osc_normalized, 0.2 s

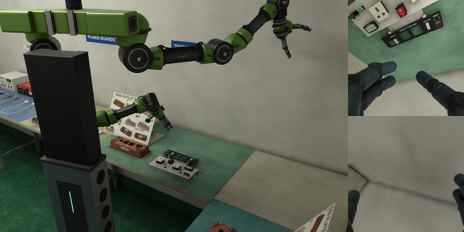R 597 -841 1543, 52 -63 -58, 37 -45 81, 126, tips 0 -75 146, 12 73 146, -12 74 147. L 456 -206 1067, 34 -38 -86, 74 67 -1, 27, tips 0 23 145, 12 -21 147, -12 -21 147. Base. Camera -1009 -793 1831, 86 32 -41, 34 -94 -2

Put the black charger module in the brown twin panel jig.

[0.000, 0.000, 0.000, 0.000, 0.000, 0.000, -1.00, 0.000, 0.000, 0.000, 0.000, 0.000, 0.000, 0.000, 0.000, 0.000, -0.027, -0.239, 0.056, 0.203, 0.021, -0.320, 0.57, 0.000, 0.000, 0.000, 0.000, 0.000, 0.000, 0.000, 0.000, 0.000, 0.000, 0.000, 0.000]
